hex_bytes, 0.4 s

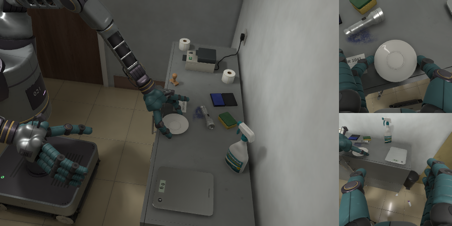R -270 900 649, 91 42 3, 8 -11 -99, 202, tips 0 -119 232, 37 116 235, 0 116 235, -37 116 235. L 104 1129 1032, 59 77 -22, -34 0 -94, 145, tips 0 88 232, 37 -164 207, 0 -85 235, -37 -164 207. Camera 1157, 5 72 70, 100 -7 0

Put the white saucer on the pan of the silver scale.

8008008008008008000008008008008008008008008008008008008008008008008008008005D480079C80F8008A28838008B78028008A7887
